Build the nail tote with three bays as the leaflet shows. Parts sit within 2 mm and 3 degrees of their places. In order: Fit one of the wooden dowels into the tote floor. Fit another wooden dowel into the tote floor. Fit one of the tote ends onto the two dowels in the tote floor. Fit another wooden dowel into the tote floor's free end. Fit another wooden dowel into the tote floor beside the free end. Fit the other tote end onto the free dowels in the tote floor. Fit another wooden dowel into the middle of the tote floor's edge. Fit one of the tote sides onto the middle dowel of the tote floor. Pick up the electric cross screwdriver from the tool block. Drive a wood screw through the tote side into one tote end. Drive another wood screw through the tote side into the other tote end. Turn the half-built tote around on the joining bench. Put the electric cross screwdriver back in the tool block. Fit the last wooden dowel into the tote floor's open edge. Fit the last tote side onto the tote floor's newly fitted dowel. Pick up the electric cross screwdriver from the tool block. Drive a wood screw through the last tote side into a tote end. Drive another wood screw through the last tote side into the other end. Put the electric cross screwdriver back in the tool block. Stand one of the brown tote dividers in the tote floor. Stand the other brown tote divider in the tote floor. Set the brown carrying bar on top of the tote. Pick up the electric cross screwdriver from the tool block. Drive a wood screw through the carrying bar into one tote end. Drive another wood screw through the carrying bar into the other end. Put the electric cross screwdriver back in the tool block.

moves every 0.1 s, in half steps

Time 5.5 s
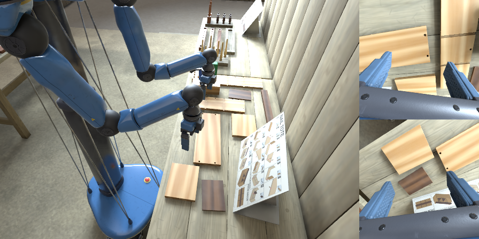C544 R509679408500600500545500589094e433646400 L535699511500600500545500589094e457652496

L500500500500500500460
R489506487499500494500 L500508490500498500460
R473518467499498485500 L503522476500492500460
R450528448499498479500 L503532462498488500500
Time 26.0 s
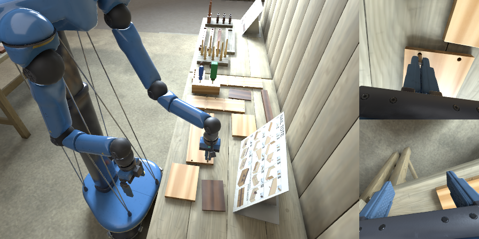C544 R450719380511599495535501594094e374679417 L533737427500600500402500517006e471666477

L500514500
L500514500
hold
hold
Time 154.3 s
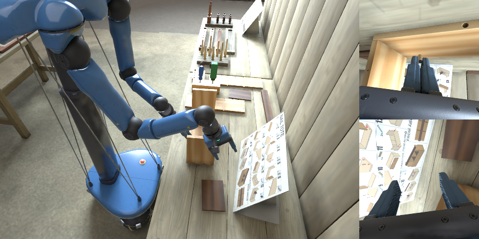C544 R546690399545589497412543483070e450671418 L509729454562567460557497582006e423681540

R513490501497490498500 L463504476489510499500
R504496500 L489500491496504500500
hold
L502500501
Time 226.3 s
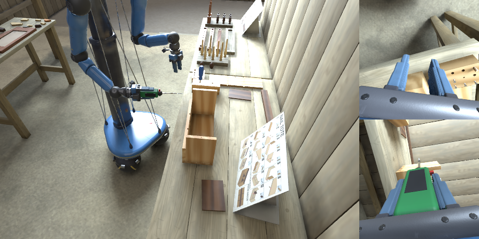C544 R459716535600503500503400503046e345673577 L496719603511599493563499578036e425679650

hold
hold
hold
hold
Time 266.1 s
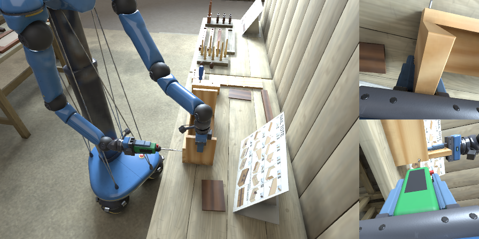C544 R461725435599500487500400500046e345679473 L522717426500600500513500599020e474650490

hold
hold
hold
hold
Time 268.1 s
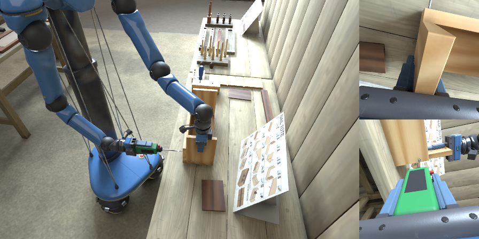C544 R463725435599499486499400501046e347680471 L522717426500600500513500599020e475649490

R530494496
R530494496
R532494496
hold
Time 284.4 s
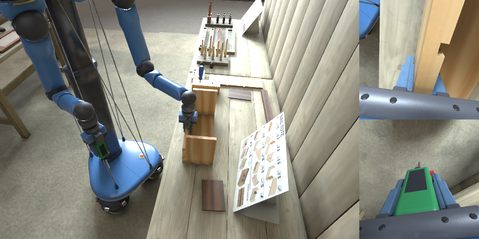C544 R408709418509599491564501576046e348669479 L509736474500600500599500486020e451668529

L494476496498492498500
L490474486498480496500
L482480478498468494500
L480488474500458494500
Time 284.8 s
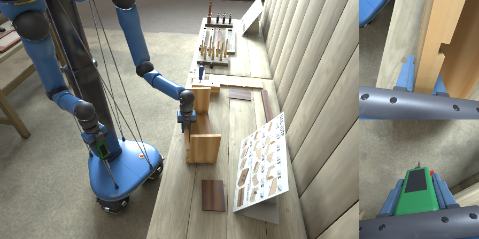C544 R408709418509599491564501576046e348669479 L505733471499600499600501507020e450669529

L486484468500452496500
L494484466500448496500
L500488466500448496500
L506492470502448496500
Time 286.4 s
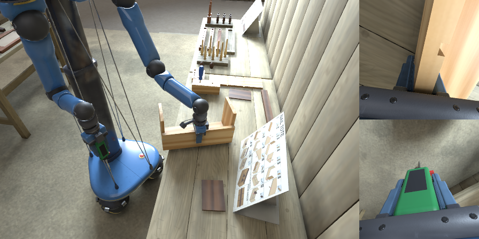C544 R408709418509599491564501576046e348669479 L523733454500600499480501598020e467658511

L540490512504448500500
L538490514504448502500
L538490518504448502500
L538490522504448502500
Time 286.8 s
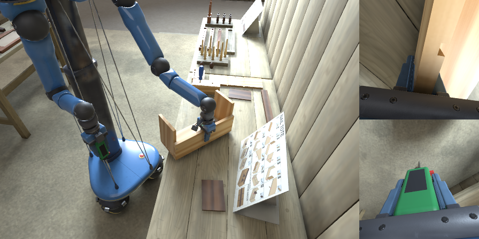C544 R408709418509599491564501576046e348669479 L532733457500600499442501581020e473654509

L536490524504448502500
L534490526502448502500
L534490528502448504500
L530490532502448504500
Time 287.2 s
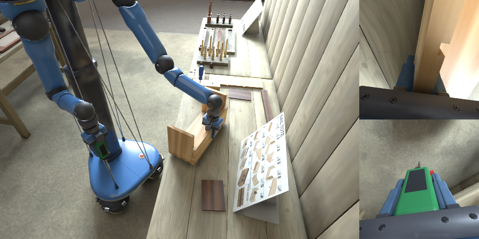C544 R408709418509599491564501576046e348669479 L540733462500600499413501550020e479651510

L530488532502450504500
L530492528502456506500
L530494522502464504500
L520502514502480502500
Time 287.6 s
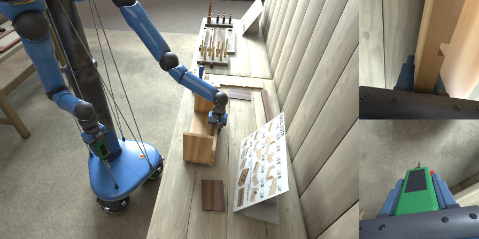C544 R408709418509599491564501576046e348669479 L548733468501600500402501519020e484647510

L506510508502494502500
L498506502500500504500
L496496502500500504500
hold
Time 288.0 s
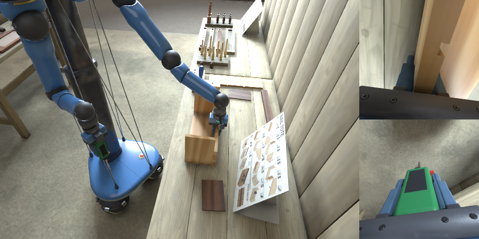C544 R408709418509599491564501576046e348669479 L548736468500600500402500518020e487644509

hold
L498492500
L498500500500498500520
hold
hold
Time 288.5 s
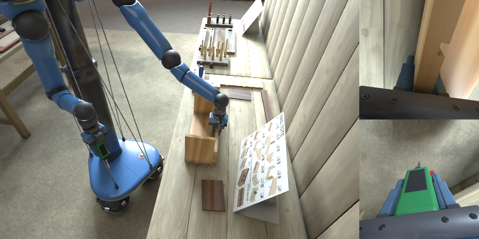C544 R408709418509599491564501576046e348669479 L548736468500600500402500518020e488644509

hold
hold
hold
hold
hold
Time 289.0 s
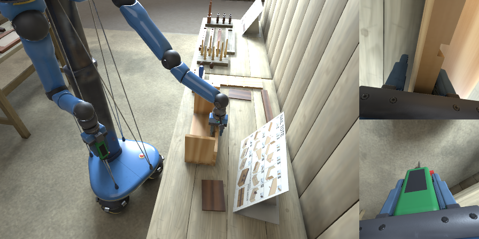C544 R408709418509599491564501576046e348669479 L548736468500600500401500517040e487644509

L500464500
L500428500
L498406502
R500496502 L496402504500502500500
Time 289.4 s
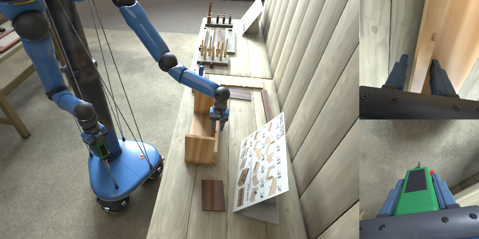C544 R408709418509599491564501576046e348669479 L548723468500600500401501517040e482650512

R512494502498500498500 L496420504500508500500
R530492502498502494500 L496446504500514498500
R564488509498504488500 L492458508498530490500
R596482517498506484500 L482464514498548486500
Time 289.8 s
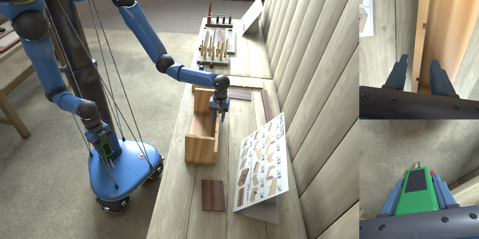C544 R415708419513599490566499575046e349670476 L547709469504600498405505530040e478654515

R608480527500504484500 L466470524500558484500
R610478535502504486500 L456474530500564484500
R606476541504502488500 L446484534502566488500
R600474543504500490500 L440492538504564490500
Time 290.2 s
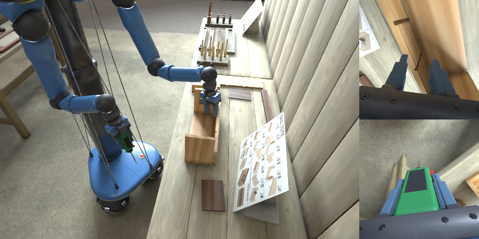C544 R439704426522597490568492573046e358671466 L538703475514599494429514569040e466663523

R596472543504498492500 L432500545504564490500
R594468541502498494500 L428504547506564492500
R592462541502496494500 L422508549508566494500
R590456541500496492500 L420512551510566494500
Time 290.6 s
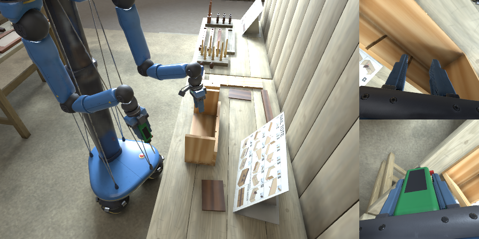C544 R460697435527596492566488574046e373671461 L522704485517598490472514595040e449670534

R590448539496494490500 L418514555510564494500
R590442537494494488500 L416512557510564496500
R592432537494494484500 L414512557510564500500
R592424535492494480500 L416512557512564500500
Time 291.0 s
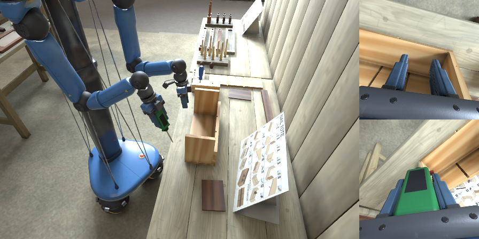C544 R480685443536593489561485577046e389668460 L504707497515598490520507598040e432672547

R588418535490492476500 L418510557512560500500
R582416535488492474500 L424508553512554502500
R566426529490494478500 L438504542510544502500
R546442522494496482500 L456502532506532502500
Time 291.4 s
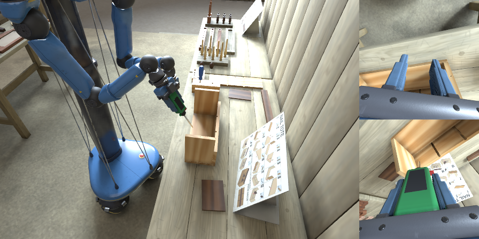C544 R498668451551584485555482582046e401664462 L488709508511599492558500582040e417670556

R524466510496498488500 L478502516504518502500
L494500504
hold
hold
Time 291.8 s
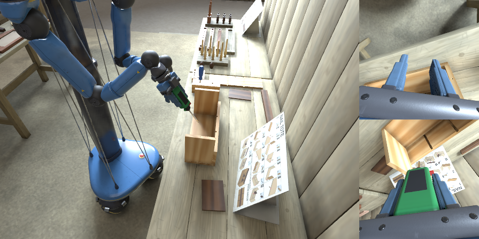C544 R501664452556581483553480583046e403663463 L485709511510599493564499577040e415669558

L498500500
hold
R498496502
hold
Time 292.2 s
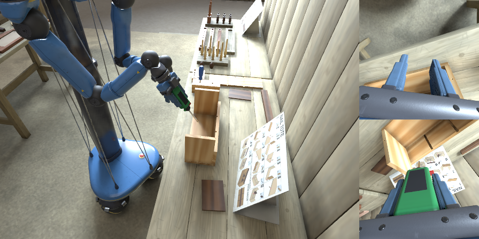C544 R501664452556581484553480583046e403663463 L485709511510599493564499577040e415669558

R498496500
hold
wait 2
B501502503
B504509514
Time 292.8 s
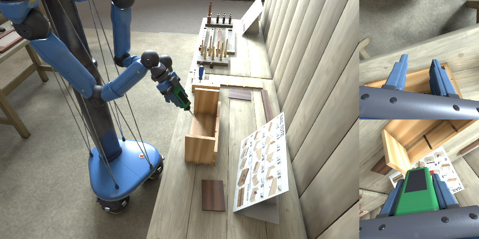C544 R501664453556581484552480583046e403663463 L485709511510599494563499577040e415669558

B509518528
B513528542
B517535554
B519541563
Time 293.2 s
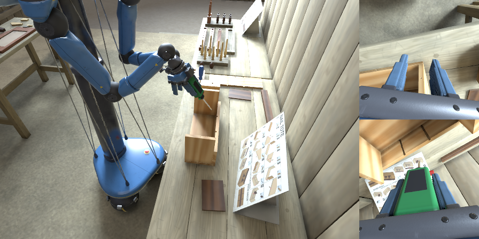C544 R522664476558581492540480589046e420663471 L498709532511599495552499585040e421669567

B520545569
B520547572
B520546571
B519543567
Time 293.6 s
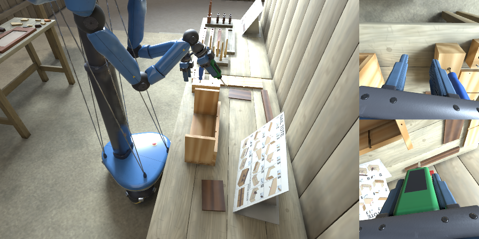C544 R548664518558581504520481596046e449663490 L512709567511599497532499595040e429669584

B517539560
B514532551
B511524538
B507515524
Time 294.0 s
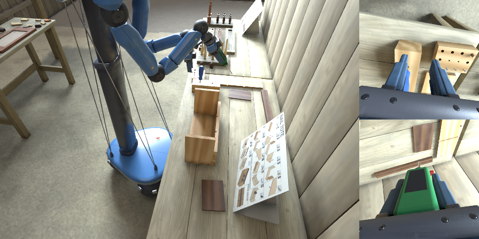C544 R559665549557582512506481598046e467663509 L517709592511599498519500598040e432669598

L494496494501500498500 B503505510
hold
L497496494
hold
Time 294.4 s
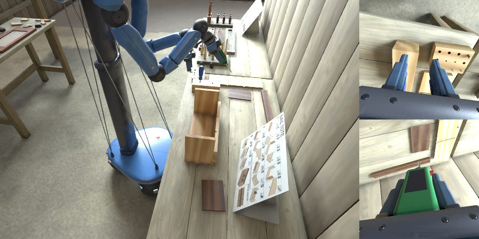C544 R558664549557581513505480598046e468663510 L516709592512599499518499598040e431669599

hold
hold
hold
hold
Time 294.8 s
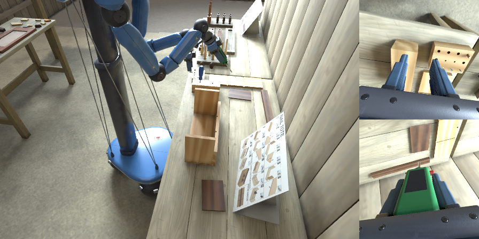C544 R559664550557581513505481598046e468663510 L517709593512599499518499598040e432669599

hold
hold
R504516518500504512500
R511536543500508525500
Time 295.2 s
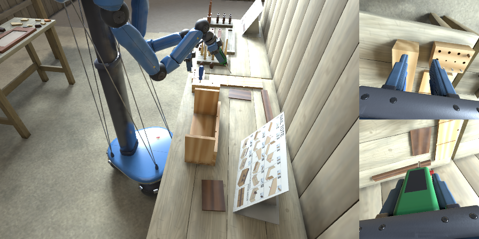C544 R559667552552585512509481598046e470662512 L516709592512599499518499598040e432669599

R512542569500508537500
R505542585502504547500
R489542590497492551500
R474542584492484548500
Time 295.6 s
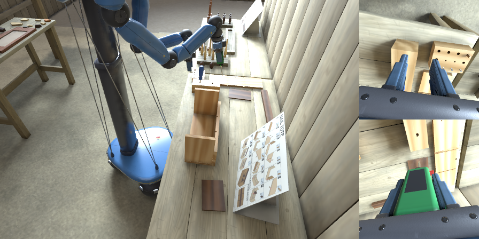C544 R559678570519598510513488598046e483651523 L517709593512599499518499598040e432669599

R468542562487492541500
R470542538483502530500
R480544519489506517500
R493542505494504506500
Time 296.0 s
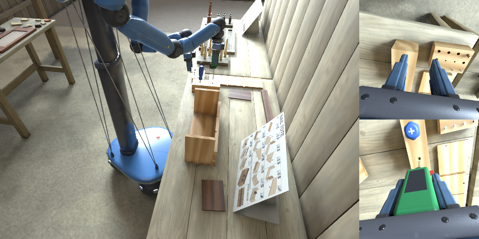C544 R554688578500600500515500599046e490641531 L516709593512599499518499598040e432669599

R499524497
R501506498
hold
hold
hold
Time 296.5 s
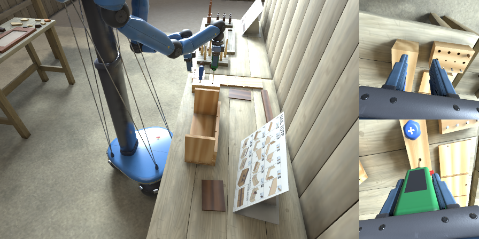C544 R554690578500600500515500599046e490641532 L516709593512599499518499598040e432669599

hold
R499506502
R499516502
R499518502
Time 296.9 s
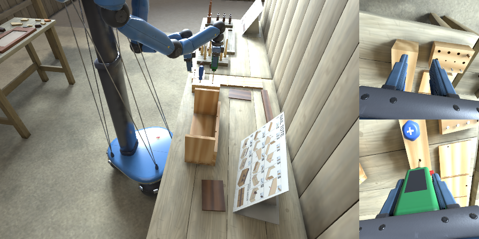C544 R554692578500600500515500599046e490641532 L516709593512599499518499598040e432669599

R499518502500502500500
R499518502
R499516502
R498508499
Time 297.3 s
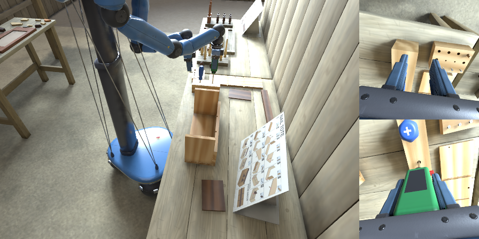C544 R554697578500600500516500599046e490641532 L516709593512599499518499598040e432669599

hold
hold
hold
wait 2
R502496501
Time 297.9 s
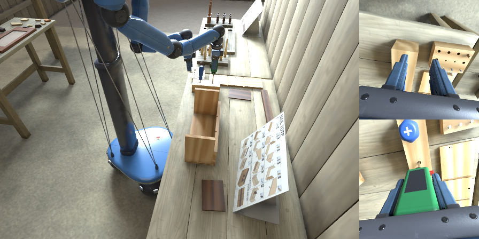C544 R554697578500600500516500599046e489641532 L516709593512599499518499598040e432669599

hold
hold
hold
R498516499
R498536499
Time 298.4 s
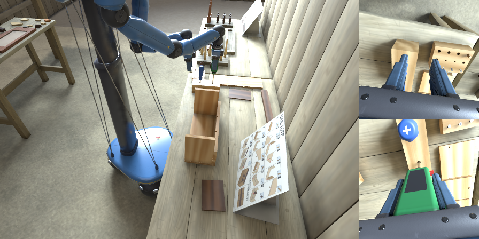C544 R555698578500600500516500599046e490641532 L516709593512599499518499598040e432669599

R498542499
R500538500
R500534500
R500526500
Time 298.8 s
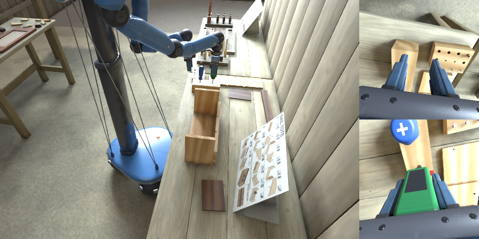C544 R555708578500600500516500599046e490640532 L516709593512599499518499598040e432669599

R499512502
R499502502
hold
hold
R500498500500500500534
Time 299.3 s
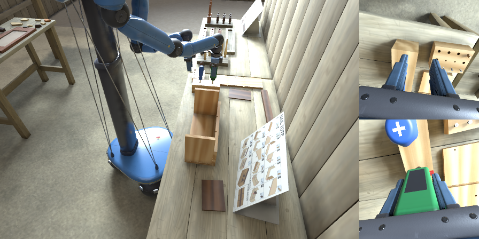C544 R554710578500600500516500599046e490640532 L516709593512599499518499598040e432669599

hold
hold
hold
hold
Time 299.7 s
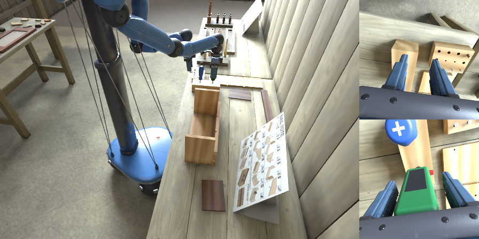C544 R555709578500600500516500599080e490640532 L516709593512599499518499598040e432669599

hold
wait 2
R498464499 L500500500500500500540
R498426499 L500500500500500500540
R500398500 L500498500500500500540
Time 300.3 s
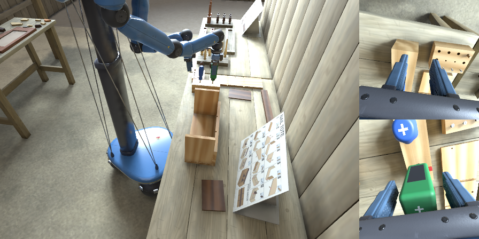C544 R555702578500600500516500599080e490641532 L516709593512599499518499598044e432669599

R500390500501500498500 L498498499500500500540
R500406500507502495500 L497502496501500498533
R500434496515504490500 L498506495500500496500
R497458477522506480500 L498508492500500491500
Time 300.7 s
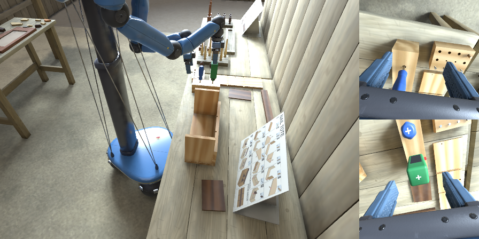C544 R555682578505600506517493598080e489643530 L516710592514599499518499598092e430669600

R494472458529508473500 L495512488502500488500
R484480434528506470500 L494514485502498485500
R474486408521506470500 L498512487500498484500
R464496391512504475500 L499512490497498485500
